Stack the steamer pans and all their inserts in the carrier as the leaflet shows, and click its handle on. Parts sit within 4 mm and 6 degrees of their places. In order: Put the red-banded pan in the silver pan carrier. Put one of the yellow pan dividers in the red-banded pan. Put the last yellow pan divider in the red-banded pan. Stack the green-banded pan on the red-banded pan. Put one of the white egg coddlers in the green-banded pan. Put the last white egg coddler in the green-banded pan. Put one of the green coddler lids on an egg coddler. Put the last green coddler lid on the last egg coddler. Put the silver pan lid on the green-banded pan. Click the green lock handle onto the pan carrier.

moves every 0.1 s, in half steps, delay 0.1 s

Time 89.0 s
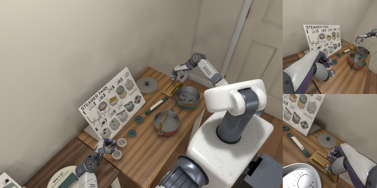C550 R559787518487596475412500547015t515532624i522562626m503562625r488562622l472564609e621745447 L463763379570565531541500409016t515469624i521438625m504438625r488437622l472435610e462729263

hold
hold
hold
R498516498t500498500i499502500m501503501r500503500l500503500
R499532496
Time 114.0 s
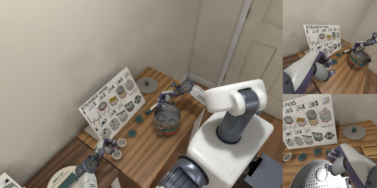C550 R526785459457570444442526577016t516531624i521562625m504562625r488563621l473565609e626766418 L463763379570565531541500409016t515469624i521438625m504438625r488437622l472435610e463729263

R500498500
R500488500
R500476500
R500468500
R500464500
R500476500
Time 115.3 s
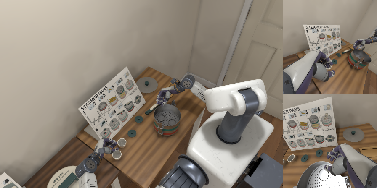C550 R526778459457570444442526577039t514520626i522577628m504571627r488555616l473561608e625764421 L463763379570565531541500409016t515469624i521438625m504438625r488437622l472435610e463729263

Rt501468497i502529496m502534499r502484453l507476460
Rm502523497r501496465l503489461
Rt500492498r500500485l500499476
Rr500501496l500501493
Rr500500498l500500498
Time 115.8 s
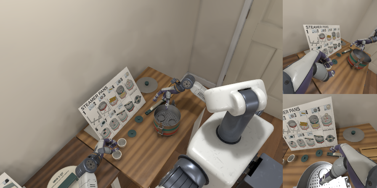C550 R526778459457570444442526577096t515488623i524606624m506606625r490539569l479539562e625764421 L463763379570565531541500409016t515469624i521438625m504438625r488437622l472435610e463729263

R496490497502500500500t500512501i500486501m500488500r500501497l500500498 L493500495
R490470490502502500500t500511501 L483500483
R470464473504506501500t500512500i500489500m500488500 L471500471
R446474450508512501500t500504500i500501500m500499500l500500499 L456502458
R430488433510516502500t500511501i500496501m500495500r500500498l500500498 L451502453
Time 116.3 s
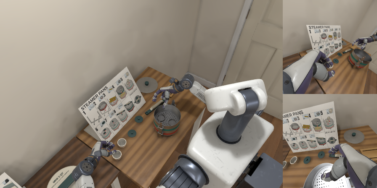C550 R520772453454572448446523581076t515502624i524592625m506593625r490540566l479539560e621766419 L457763373570565531541500409016t515469624i521438625m504438625r488437622l472435610e463727260

R423500428510518502500t500501500i500498500m500497500r500500501l500500499e444532448 L454502458
R423506426510518502500r500500501e437532439 L467500470
R425508428512518502500l500500501e441524441 L486500487500502500500
R425506430511518504500t500499500e453512468 L498500498
R423508428511518504500e460502495
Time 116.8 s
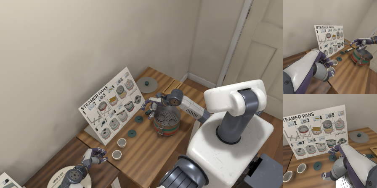C550 R499773434445575464460514591072t515503624i524590626m506590625r490540566l478539560e607772406 L450763366570564531540500408016t515469624i521438625m504438625r488437622l472435610e464725257

R425508430510518502500e456496509
R425508430510518502500e445492511
R423514428512518502500e439488512
R425522428512516502500e432488507
R435536438508514503500e442494484
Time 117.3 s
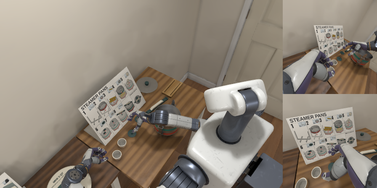C550 R479777415439577482475503597072t515503624i524590626m506590625r490540566l478539560e592770409 L450763366570565531540500408016t515469624i521438625m504438625r488437622l472435610e464725257

R449556453506512503500e460502463
R471562471504508501500e482506464
R488558486e499506480
R498540498e507504493
R502518502
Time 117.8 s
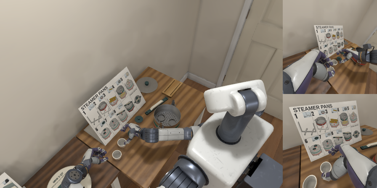C550 R471791408437577488481500598072t515503624i524590626m506590625r490540566l478539560e587771402 L450763366570565531540500408016t515469624i521438625m504438625r488437622l472435610e464725257

R502504502
hold
hold
R494514499
R490530498
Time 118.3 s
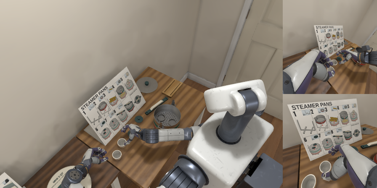C550 R471792408437577488481500598072t515503624i524590626m506590625r490540566l478539560e587771402 L450763366570565531540500409016t515469624i521438625m504438625r488437622l472435610e464725257

R487540496
R485542495
R484542497
R486540498e490498496
R490532498e492498499
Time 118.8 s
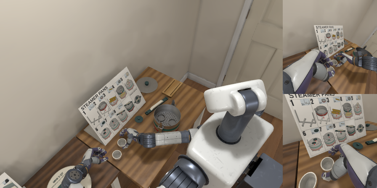C550 R467802408437577488481500598072t515503624i524590626m506590625r490540566l478539560e585771399 L450763366570565531540500409016t515469624i521438625m504438625r488437622l472435610e464725257

R494522499e494498499
R496512499
hold
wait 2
Rt500505500i500496500m500495500
hold
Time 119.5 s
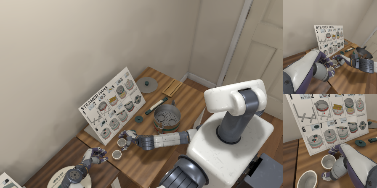C550 R466807407437577488481500598072t515503624i524590626m506590625r490540566l478539560e584771399 L450763366570565531540500409016t515469624i521438625m504438625r488437622l472435610e464725257

Ri500495500m500495500
Rt500504500i500495500m500495500
Rt500504500i500495500m500495500
Rt500504500i500495500m500495500
Rt500504500i500495500m500495500
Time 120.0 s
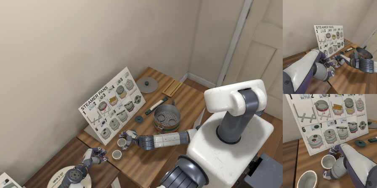C550 R466807407437577488481500598055t515511624i524582625m506581625r490540566l478539560e584771399 L450763366570565531540500409016t515469624i521438625m504438625r488437622l472435610e464725257

Rt500504500i500495500m500495500
Rt500499500i500495500m500499500
Ri500495500
Rt500506499i500499499m500497499r500500499l501500499
Rt501513499i500497499m500494499r500500497l501501498
Rt501517498i499495499m500493498l501501497
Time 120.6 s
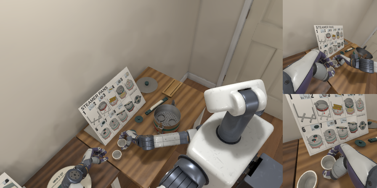C550 R466807407437577488481500598050t515512624i524576625m506578625r490540566l479539559e584771399 L450763366570565531540500409016t515469624i521438625m504438625r488437622l472435610e464725257

Ri499494499r500500497
R500490500i499492499m500491498r500500497l501500498
R500470500r500500497l500500498
R507448505500504500500r500500497l500500498
R520430512500508500500
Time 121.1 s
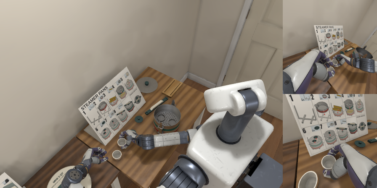C550 R466804407437577488481500598048t515514624i524576625m506577625r490540561l479540556e584771399 L450763366570565531540500409016t515469624i521438625m504438625r488437622l472435610e464725257

R539426521500514500500t501515498r500501497l500501498e519504509
R556432530500520500500e527506509
R569442538500524500500e532508501
R576450543500528500500r500501498l500501498e537508498
R578456544500530500500e535506496
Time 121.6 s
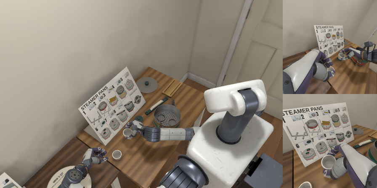C550 R480785415436577499498501600048t515514624i524576625m506577625r490541558l478541553e591773400 L450763366570564531540500409016t515469624i521438625m504438625r488437622l472435610e464725257

R580460544500530500500e535506496
R581460546502532500500r499501499e531506497
R581460546500532498500e527504498
R579458546500530500500e522502500
R579460546500530500500e522502502
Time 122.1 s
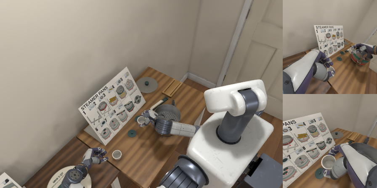C550 R499774427437577515524500597048t515514624i524576625m506577625r490542556l478542551e598774400 L450763366570564531540500409016t515469624i521438625m504438625r488437622l472435610e464725257

R581464546500532500500e522500504
R581472548500532498500e524500504
R577498546500530498500e535502498
R566536540500526500500e550502490
R546568526500520500500e555502485
